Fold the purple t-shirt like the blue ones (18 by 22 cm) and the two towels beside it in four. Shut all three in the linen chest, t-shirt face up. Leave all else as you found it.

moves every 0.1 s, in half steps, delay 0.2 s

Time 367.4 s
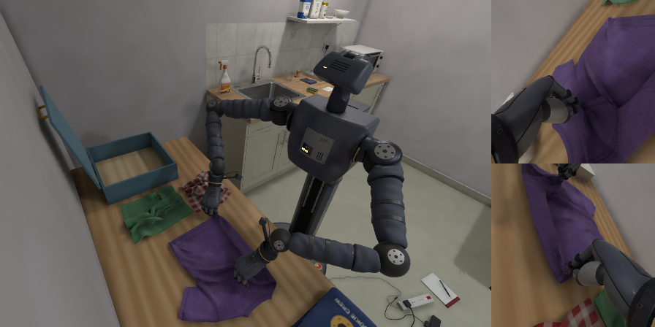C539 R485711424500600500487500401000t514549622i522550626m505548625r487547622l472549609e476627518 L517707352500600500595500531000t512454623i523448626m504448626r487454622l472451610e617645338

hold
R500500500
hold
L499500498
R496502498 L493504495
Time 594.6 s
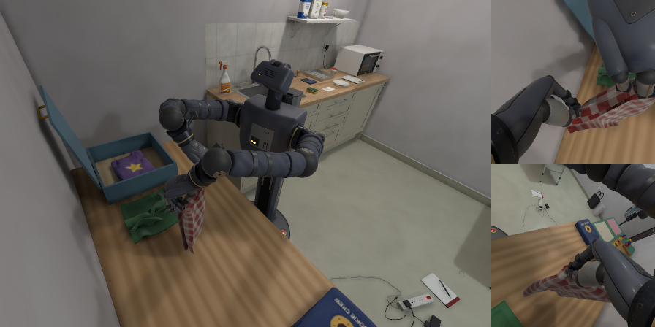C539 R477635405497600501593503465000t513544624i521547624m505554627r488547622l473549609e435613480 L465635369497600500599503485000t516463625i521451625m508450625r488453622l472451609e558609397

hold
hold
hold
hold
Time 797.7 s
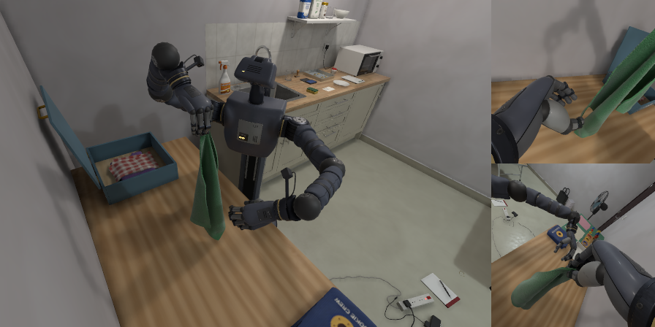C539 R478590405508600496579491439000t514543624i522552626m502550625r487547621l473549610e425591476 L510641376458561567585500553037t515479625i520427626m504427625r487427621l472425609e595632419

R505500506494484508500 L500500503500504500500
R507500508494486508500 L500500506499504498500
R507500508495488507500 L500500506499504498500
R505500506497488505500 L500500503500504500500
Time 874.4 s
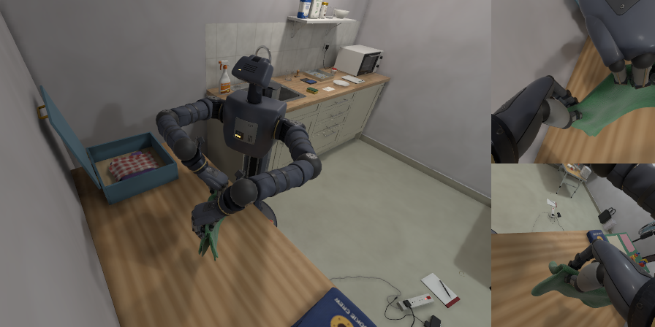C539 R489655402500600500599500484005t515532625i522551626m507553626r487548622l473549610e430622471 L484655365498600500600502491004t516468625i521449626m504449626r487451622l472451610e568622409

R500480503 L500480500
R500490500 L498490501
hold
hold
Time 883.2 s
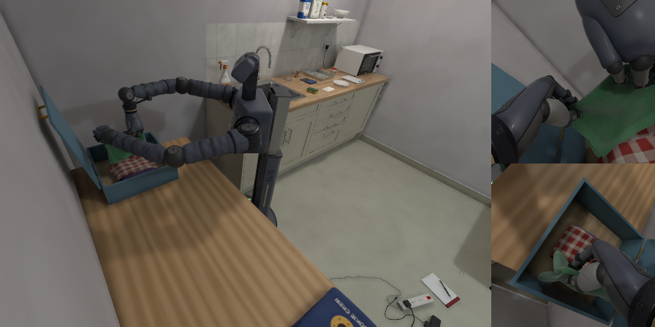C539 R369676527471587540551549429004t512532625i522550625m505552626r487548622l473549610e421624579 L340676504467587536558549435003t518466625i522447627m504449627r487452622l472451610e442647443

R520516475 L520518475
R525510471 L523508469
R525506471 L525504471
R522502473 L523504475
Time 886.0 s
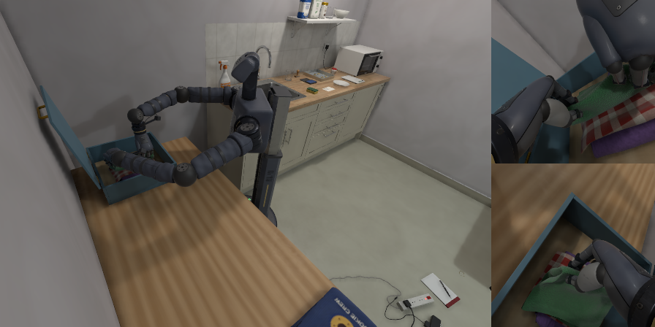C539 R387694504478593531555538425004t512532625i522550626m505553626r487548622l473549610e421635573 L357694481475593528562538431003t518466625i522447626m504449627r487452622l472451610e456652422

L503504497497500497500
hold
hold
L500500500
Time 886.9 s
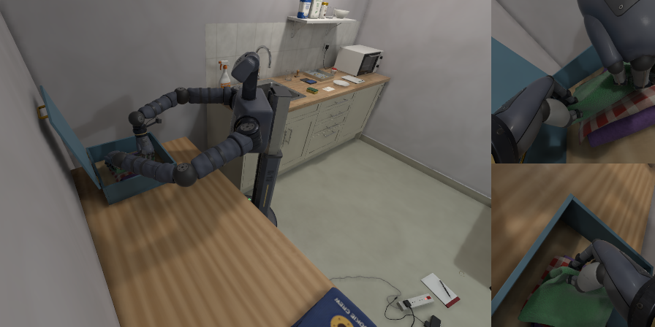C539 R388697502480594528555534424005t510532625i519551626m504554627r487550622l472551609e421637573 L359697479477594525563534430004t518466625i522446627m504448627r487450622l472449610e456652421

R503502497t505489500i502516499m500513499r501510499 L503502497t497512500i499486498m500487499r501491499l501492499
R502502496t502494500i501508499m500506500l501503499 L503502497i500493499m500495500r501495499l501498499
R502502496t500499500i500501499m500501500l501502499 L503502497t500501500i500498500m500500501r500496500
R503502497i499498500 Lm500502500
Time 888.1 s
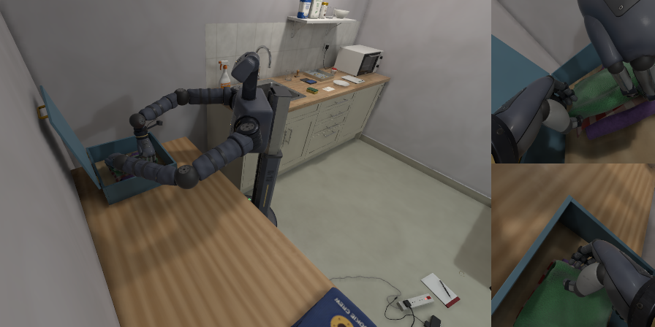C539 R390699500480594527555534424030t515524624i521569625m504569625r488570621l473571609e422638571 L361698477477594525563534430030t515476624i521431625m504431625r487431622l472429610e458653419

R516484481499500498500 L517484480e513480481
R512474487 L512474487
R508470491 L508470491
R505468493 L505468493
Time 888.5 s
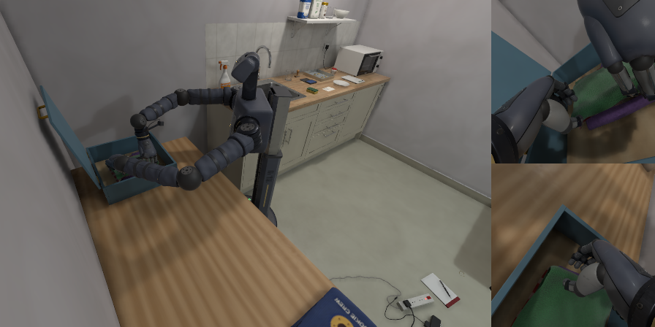C539 R394695495481595527556533424030t515524624i521569625m504569625r488570621l473571609e422636568 L365695472478594524563533430030t515476624i521431625m504431625r487431622l472429610e462650414

R503468497 L503468497
R502466499e503474503 L500466500
R500466503 L498466501
R498466504 L500468503
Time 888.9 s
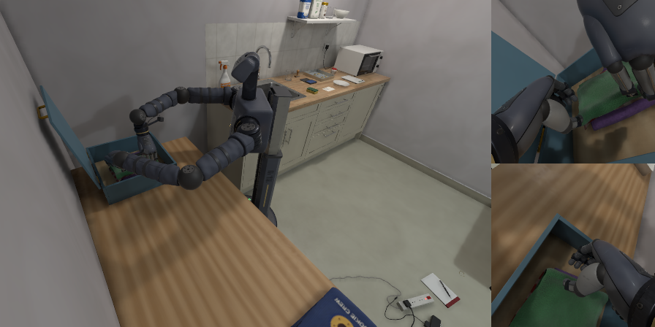C539 R395688494481595526556533424029t515524624i521569625m504569625r488570621l473571609e422632568 L365688471478594524563533430030t515476624i521431625m504431625r487431622l472429610e463647413

R498468504501500502500 L498466504
R495468504 L497468505
R495468507 L497468508501500502500
R494468508 L494468508e493478504
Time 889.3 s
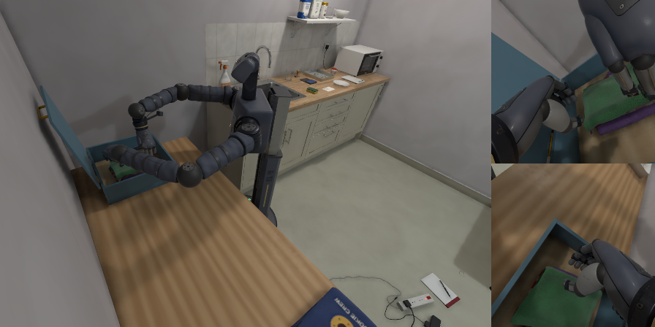C539 R394682495480594527555533424029t515524624i521569625m504569625r488570621l473571609e422629568 L365682471478594524563533430030t515476624i521431625m504431625r487431622l472429610e463644413

R492470509 L494470511e488478508
R492470512 L492470512
R492474512 L491474511
R492478509501500502500 L491478511
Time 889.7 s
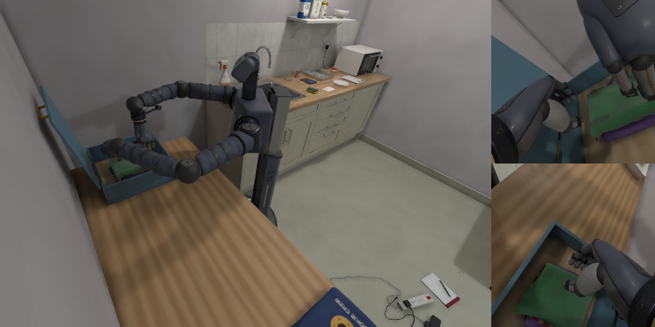C539 R393675497480594527556533424029t515524624i521569625m504569625r488570621l473571609e423626569 L363675474477594525563534430030t515476624i521431625m504431625r487431622l472429610e461640414

R494484508 L494484508
R495490507 L497488505
hold
L498498501
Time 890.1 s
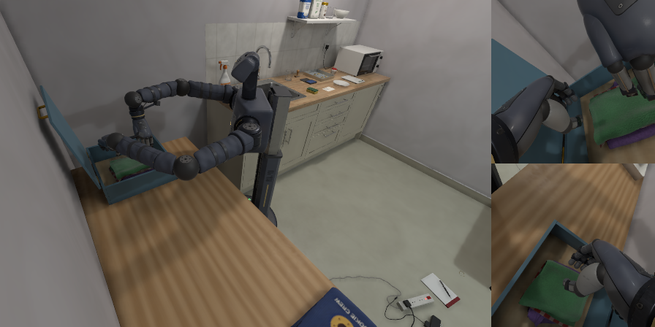C539 R391670499480594527555534424029t515524624i521569625m504569625r488570621l473571609e423623570 L362670476477594525563534430030t515476624i521431625m504431625r487431622l472429610e459638416

hold
R500498500
hold
R500490500 L501492502
R500478500e502478499 L501476502e502478499
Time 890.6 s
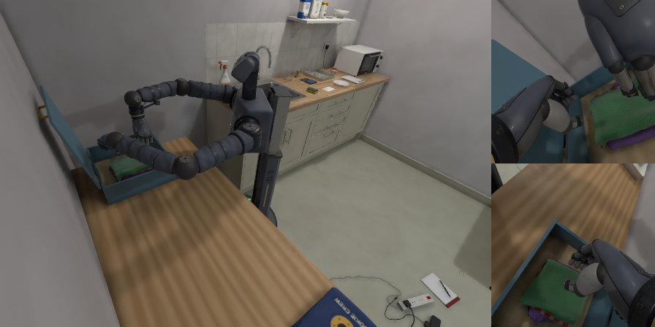C539 R391670499480594527555534424029t515524624i521569625m504569625r488570621l473571609e423623570 L361670476477594525563534430030t515476624i521431625m504431625r487431622l472429610e459638416

R501462502e500462500 L500460500e500462500
R503450500e502456499 L500450500e500456500
R503462500e500464497 L501462502e500464500
R500472500e500470500 L500470500e502470499
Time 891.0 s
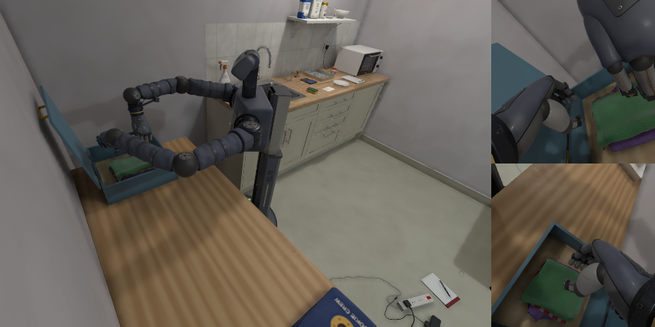C539 R391665499480594527555534424029t515524624i521569625m504569625r488570621l473571609e423618570 L361665476477594525563534430030t515476624i521431625m504431625r487431622l472429610e459633416

R498470501e498468501 L500470500e500470500
R498464501e499462498 L500466500e500464500
R501464502e499464498 L501464502e502464499
R503464500e499466498 L502462499e502464499
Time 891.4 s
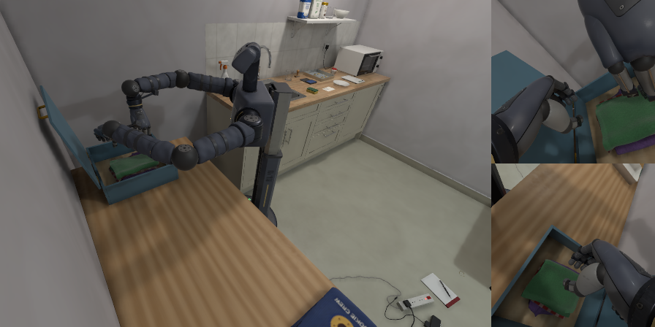C539 R391657499480594527555534424029t515524624i521569625m504569625r488570621l473571609e423610570 L361657476477594525563534430030t515476624i521431625m504431625r487431622l472429610e459626416

R502464499e499464498 L500464500e502464499
R500464500e499460498 L500466500e500460500
R500474500e498466501 L500474500e502466499
R500488500 L500486500e500482500
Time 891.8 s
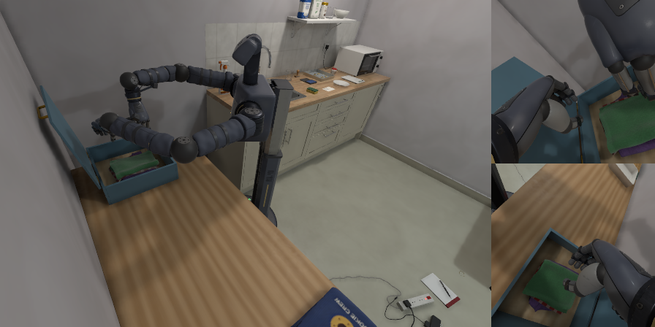C539 R391648499480594527555534424029t515524624i521569625m504569625r488570621l473571609e423602570 L361648476477594525563534430030t515476624i521431625m504431625r487431622l472429610e459617416

hold
R498500501
hold
hold
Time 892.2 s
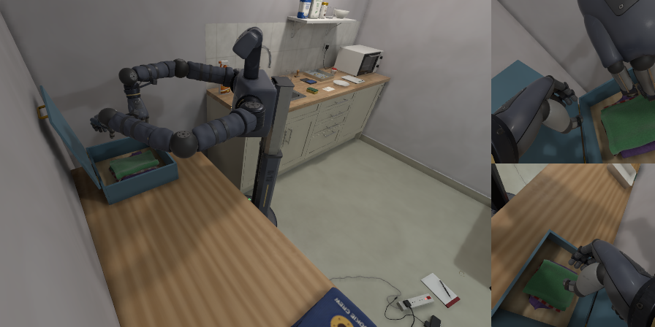C539 R391645499480594527555534424029t515524624i521569625m504569625r488570621l473571609e423598570 L362645476477594525563534430030t515476624i521431625m504431625r487431622l472429610e459613416

R503492503500506500500 L508490493506496500500
R504486507497512500500 L514484483508490501500
R505478512494520500500 L518480469513484500500
R505472515493526501500 L521476463518480500500
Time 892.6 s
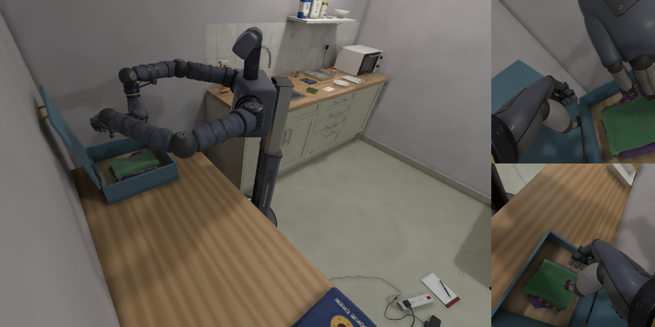C539 R391644499481594528553534422029t515524624i521569625m504569625r488570621l473571609e423597572 L362644475477593527565536433030t515476624i521431625m504431625r487431622l472429610e461613413

R503470516493526501500 L521474460520478499500
R503470516493526501500 L521472460520478499500
R502472514493526501500 L518472460520478499500
R500474513493526501500 L517474462520478499500
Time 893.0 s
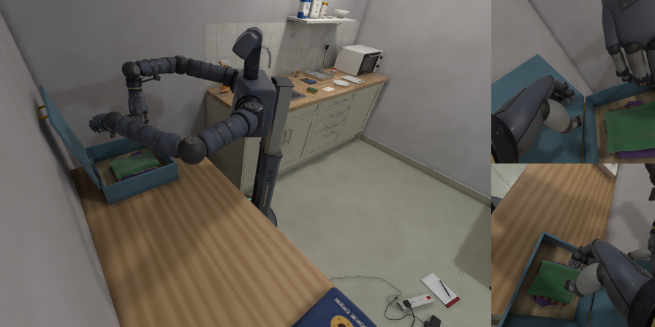C539 R392639502485595526539530413029t515524624i521569625m504569625r488570621l473571609e422595578 L366639468473590534573542446030t515476624i521431625m504431625r487431622l472429610e468613407

R502474511493528501500 L515476463519478497500e539488474
R500474513494528500500 L513476463519478497500e538484480
R499474511494526500500e507478526 L511476464518480500500e537488481
R498476510494526502500 L512476465518480500500
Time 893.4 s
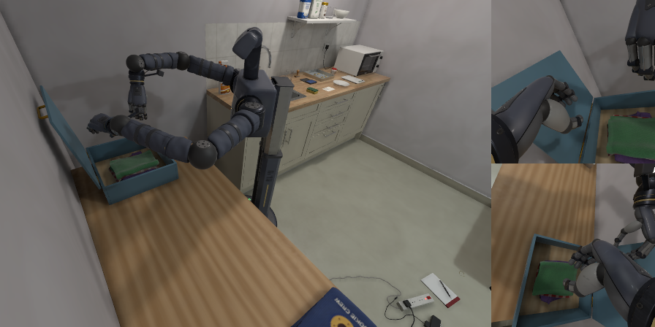C539 R392633505490597523518525405029t515524624i521569625m504569625r488570621l473571609e423591587 L370633458467584543582548469030t515476624i521431625m504431625r487431622l472429610e480610400

R498476510494526502500 L513476463520478499500
R497476508493526501500 L511476461520478499500
R497476508493528501500 L508476461520478499500
R497476508493528501500 L507476459519478497500
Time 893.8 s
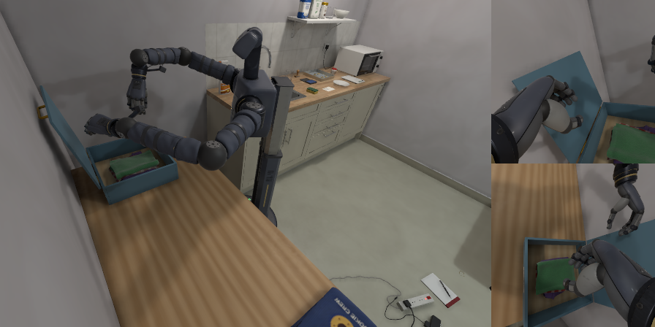C539 R392628507493597521500521402029t515524624i521569625m504569625r488570621l473571609e424587592 L372628451460578548585551488030t515476624i521431625m504431625r487431622l472429610e486609397

R497476508493526501500 L506476461517478498500
R498478507493526501500 L506476461518478500500
R497478508493526501500e512476516 L501476462520478499500
R497478508494526500500 L499478462520478499500
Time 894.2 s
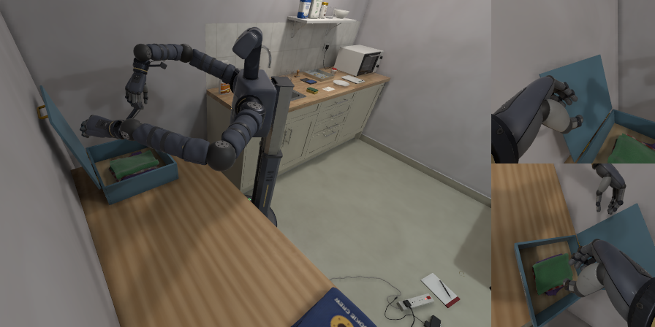C539 R391622509497599516477515404029t515524624i521569625m504569625r488570621l473571609e426584597 L373621442451570552586550513030t515476624i521431625m504431625r487431622l472429610e494606395

R497478508494526500500 L495480464520478499500
R497480508493528501500 L492482470520478499500e504496499
R497482508494528502500 L485484473519476497500e496498501
R495484507494526502500 L480482477520476499500e487502503
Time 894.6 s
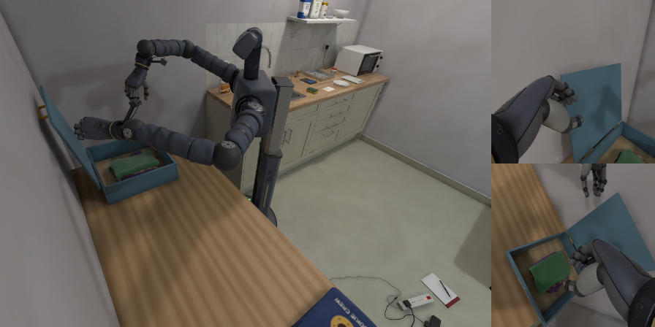C539 R391617510499599511457510410029t515524624i521569625m504569625r488570621l473571609e428579601 L373616433443563553582546534030t515476624i521431625m504431625r487431622l472429610e497605394

R494482505493526501500 L476484478520478499500
R494484505493526501500 L472484477520478499500
R490484504493526501500 L468488475520478499500
R490486504494526500500 L463488476518478500500
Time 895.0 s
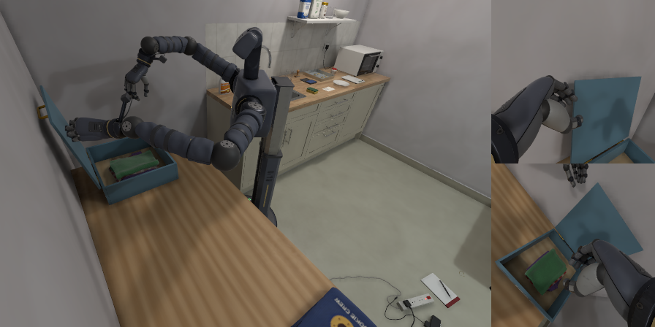C539 R390614511500600507442506419029t515524624i521569625m504569625r488570621l473571609e430576602 L368613429436556552576539552030t515476624i521431625m504431625r487431622l472429610e495606394

R491488502496524501500 L463490479517480498500
R493490501496520501500 L467492483514482498500
R493494501496516501500 L474494488511486501500
R496496501497510500500 L481496493508490501500
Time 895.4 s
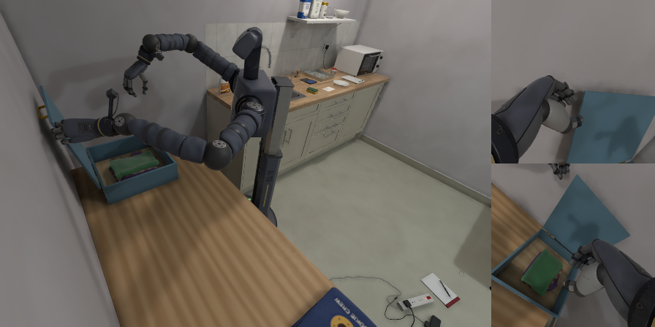C539 R388611512501600502427502432029t515524624i521569625m504569625r488570621l473571609e432573603 L360610423428550548567529569030t515476624i521431625m504431625r487431622l472429610e488607397

R497496500498504501500 L489498496
hold
R503500500500500500500
R503500500
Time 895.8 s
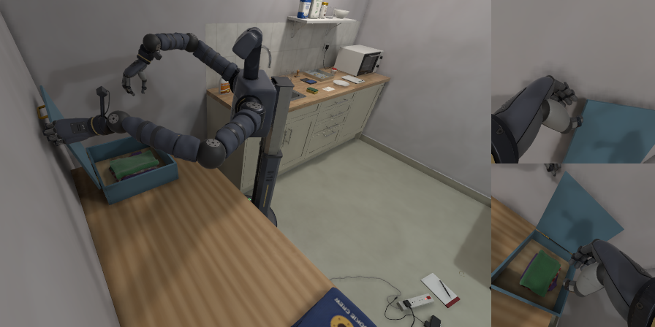C539 R386610512500600500421500438029t515524624i521569625m504569625r488570621l473571609e432572603 L356609421424547546561525575030t515476624i521431625m504431625r487431622l472429610e484608398

hold
hold
L496502501t500502500i500498500m500498500r500498500l500498500
L491504502500498500500
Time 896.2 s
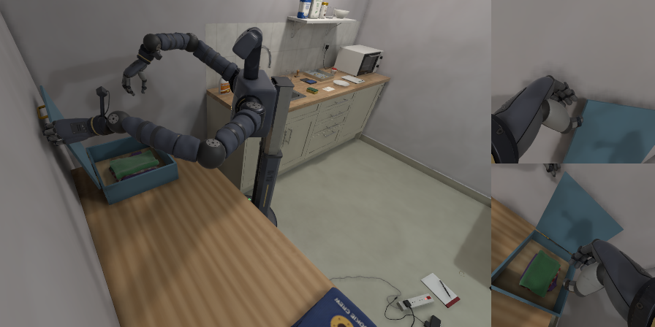C539 R387610512500600500421500438029t515524624i521569625m504569625r488570621l473571609e432572603 L356609421424547546561525575030t515476624i521431625m504431625r487431622l472429610e484608398

L485504505498496501500
L482506507498496501500
L484508512
L486508517501498502500
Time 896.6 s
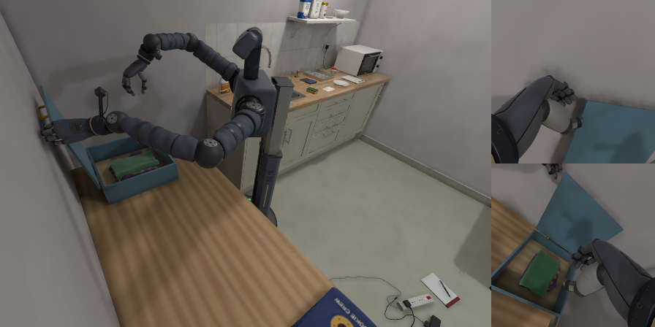C539 R387610512500600500421500438029t515524624i521569625m504569625r488570621l473571609e432572603 L353610422423547544559526576034t515477624i521429625m504429625r487429622l472427610e481608400

L486506517
L486506517
L486506517
L487506519
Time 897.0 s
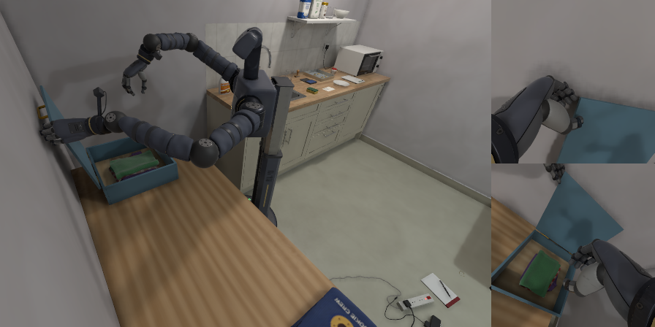C539 R387610512500600500421500438029t515524624i521569625m504569625r488570621l473571609e432572603 L349612426423546543558525577034t515478624i521429625m504429625r487429622l472427610e477610402

L489504518e487496509
L491502513
L494500511
L495502507
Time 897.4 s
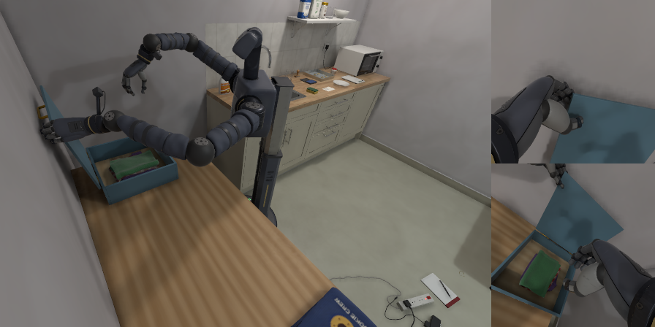C539 R387610512500600500421500438029t515524624i521569625m504569625r488570621l473571609e432572603 L347613429423546543558526577034t515478624i521429625m504429625r487429622l472427610e475610403

hold
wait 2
Lt500496500i500503500m500504500r500504500l500503500
Lt500495500i500504500r500505500l500504500
Lt500495500m500505500r500505500l500504500
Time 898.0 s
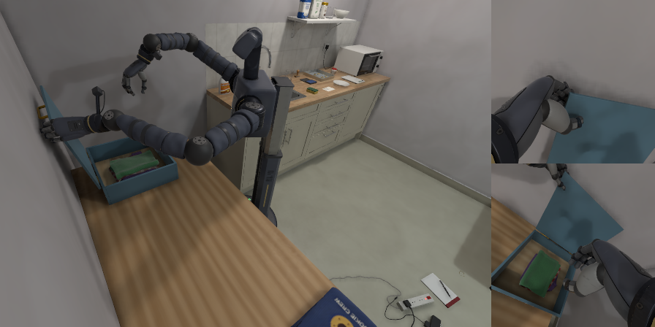C539 R387610512500600500421500438029t515524624i521569625m504569625r488570621l473571609e432572603 L346613430423546543558525577034t515478624i521429625m504429625r487429622l472427610e473610404

Lt500496500i500504500m500505500r500505500l500505500
Lt500496500i500504500m500505500r500505500l500506500
Lt500496500m500505500r500505500l500506500
Lt500496500i500504500m500505500r500505500l500506499
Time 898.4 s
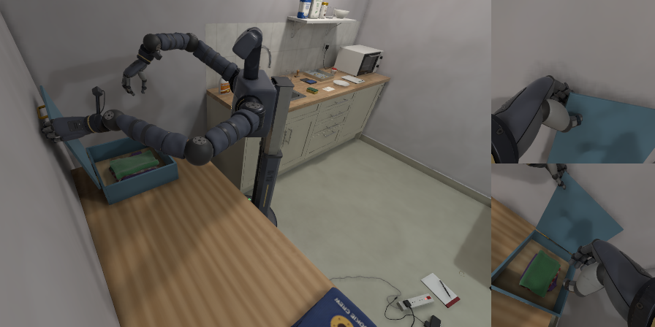C539 R387610512500600500421500438029t515524624i521569625m504569625r488570621l473571609e432572603 L346613430423546543558525577022t515472624i521434625m504435625r487435622l472433610e473610404

Lt500496500i500504500m500505500r500505500l500506500
Lt500496500i500504500m500505500r500505500l500506500
Lt500496500i500499500m500505500r500505500l500505500
Lt500496500m500505500r500505500l501506500
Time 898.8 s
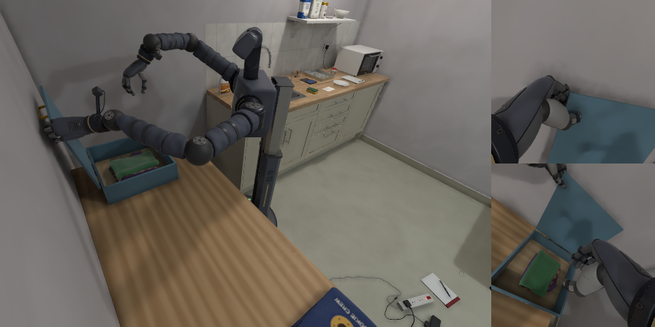C539 R387610512500600500421500438029t515524624i521569625m504569625r488570621l473571609e432572603 L346613430423546543558525577012t515467624i521438625m504442625r487441622l472440609e473610404

Lt500500499i501500500m500501500l501503500
Lt501493497i500505499m500502498r500501500l501500500
Lt502485495i500510498m500504497r500502499
Lt502480493i499511497m500506497
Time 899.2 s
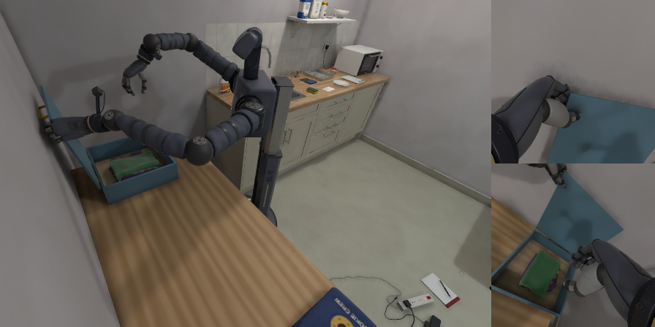C539 R387610512500600500421500438029t515524624i521569625m504569625r488570621l473571609e432572603 L346613430423546543558525577010t515465624i521438625m504444626r487446622l473446610e473610404

L501500502r501502499
Li499510496m501507497r501504499
hold
hold
L507498505498500501500t501482493i500510497r500503499
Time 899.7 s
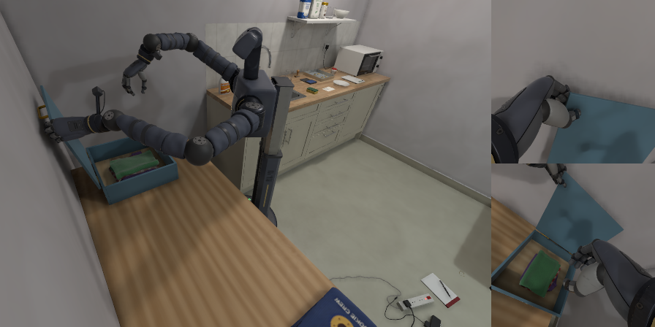C539 R387610512500600500421500438029t515524624i521569625m504569625r488570621l473571609e432572603 L346613430423546544559525577005t516462623i521440625m504444625r488447622l473445609e473610404

L515496511496500501500
L523496517494500502500
L528496523495502504500
L532496525494504502500
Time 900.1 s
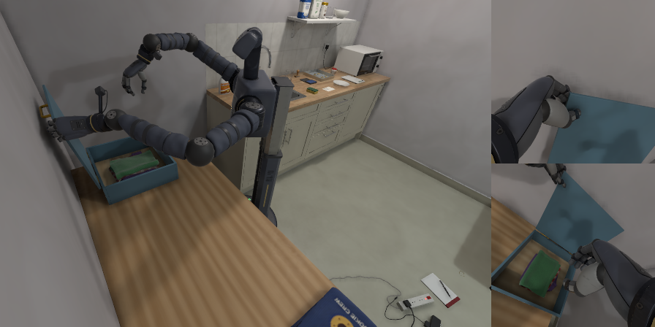C539 R387610512500600500421500438029t515524624i521569625m504569625r488570621l473571609e432572603 L349613432423547543559528576005t516462623i521440625m504444625r487447622l473445609e475610403

L532498525494504502500
L531500523496504501500
L532500525496504501500
L532502525496504501500
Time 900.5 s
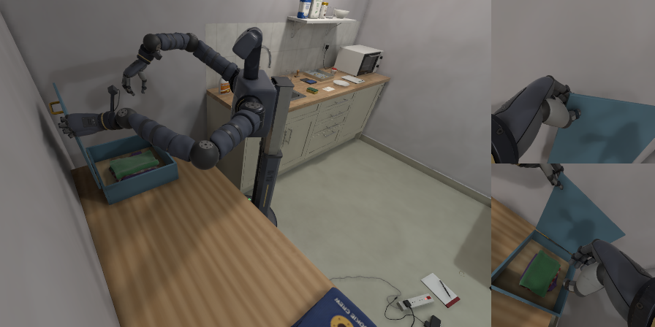C539 R387610512500600500421500438029t515524624i521569625m504569625r488570621l473571609e432572603 L355612437423547543560532573005t516462623i521441625m504444625r487446622l473445609e478611401

L531504523496504501500e516494491
L531504523494504500500t500483493i499507497r501504498
L531506523494504500500
L530506522494504502500
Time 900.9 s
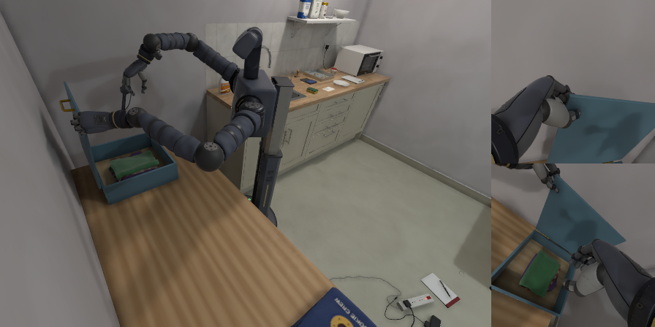C539 R387610512500600500421500438029t515524624i521569625m504569625r488570621l473571609e432572603 L362613443424547544562535570004t516462624i521442625m504444625r487446623l473445609e483611399

L530508522494504502500i500506498r501506497
L530510522494504500500
L530510522494504500500
L530512522496504501500
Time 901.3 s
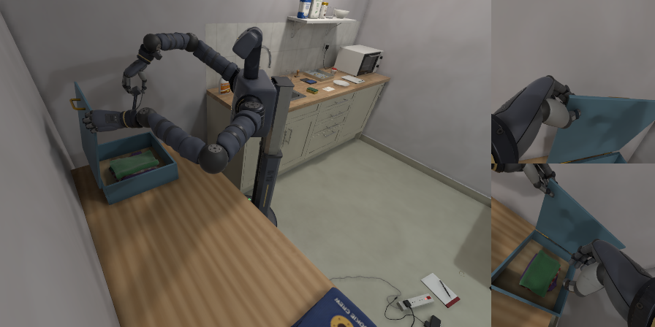C539 R387610512500600500421500438029t515524624i521569625m504569625r488570621l473571609e432572603 L369614448425549544564539566004t515462623i521442624m504444625r487445623l473445609e486612397

L530512522496504501500
L530514522496504498500
L528514520494504500500
L528516520496504501500i500504499r501508496
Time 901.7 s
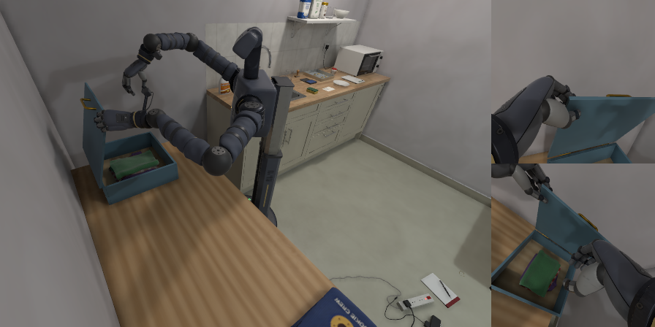C539 R387610512500600500421500438029t515524624i521569625m504569625r488570621l473571609e432572603 L377617454426550545566543561004t515463624i521443624m504444625r487445623l473445609e490613396

L528518520496502501500
L527518519494502500500
L527518519494502500500e507496496
Re503496497 L527520519494502502500
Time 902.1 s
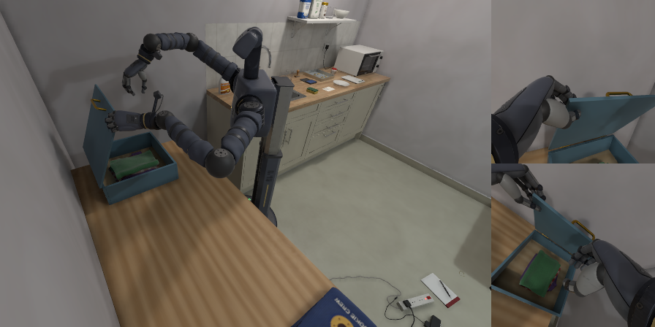C539 R387610512500600500421500438029t515524624i521569625m504569625r488570621l473571609e432572603 L383620459427551545567546558004t515464624i521444624m504445625r487445622l473445609e492615395

L526520517494502502500t500481493i500502499
L522520516496502501500
L519518513497500500500i500501500
L513516509497500500500t501480493
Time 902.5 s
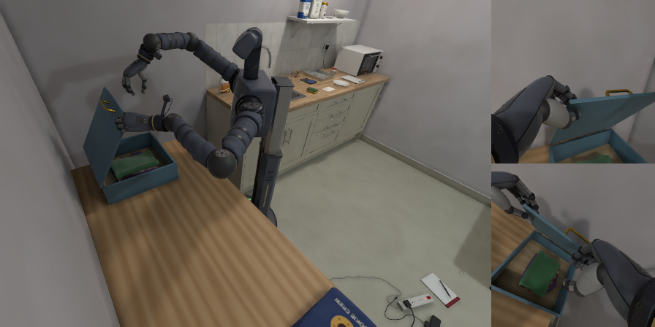C539 R387610512500600500421500438029t515524624i521569625m504569625r488570621l473571609e433571603 L388624463427552544568550554005t515464624i521445624m504445625r487445622l473445609e493614395

L510512505
L503506500500500500500
Lr502509496
hold
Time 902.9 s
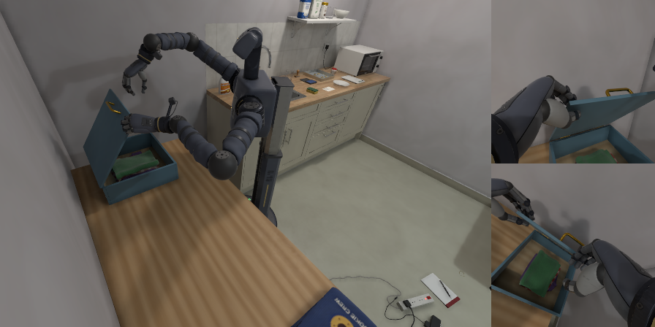C539 R387610512500600500421500438029t515524624i521569625m504569625r488570621l473571609e432572603 L392626466426552543568552552005t514464624i521445624m504445625r487444622l473445609e494616395

hold
R491498492t500503500i500499500m500499500r500498500l500498500
R483498486502500499500t501513497i500494499m500497499
R476498478503500497500t500505499i500497500m500499500 Lt502480492
R468496472503500497500t501513496i500493498m500496499
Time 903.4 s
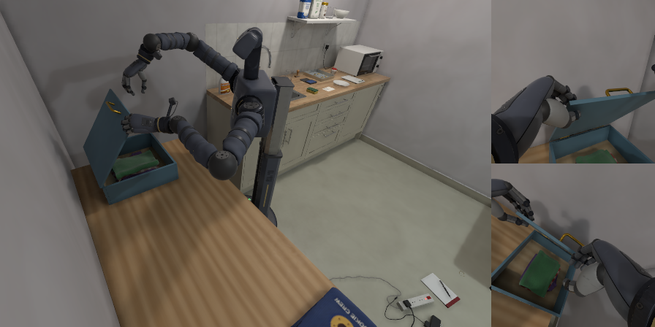C539 R386609511500600500421500438029t515525624i521569625m504569625r488569621l473571609e432572602 L392626466426552543568552552005t514464624i521444624m504445625r487444622l473445609e494616395

R464496470502500496500t499494502i500502501m500500501 L497502497
R464498470
R465500472502500499500
R465500472503500497500
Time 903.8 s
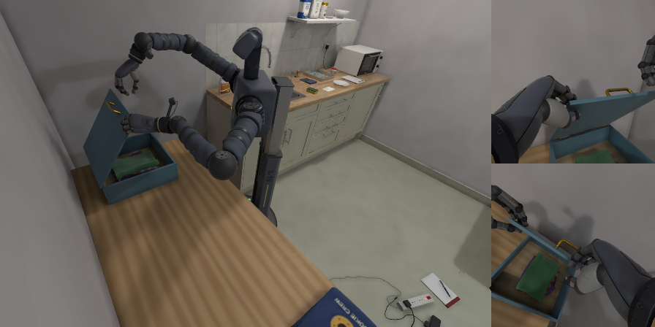C539 R380609506503600502421503438014t516535622i521563624m504566625r488568621l473570609e430573593 L392626466426552543568552552005t515464624i521444624m504445625r487444622l473445609e494616395

R464502470503500497500
R464502470503500497500
R462506472503500497500 Lr501509495
R464510473503500497500 Li500500499
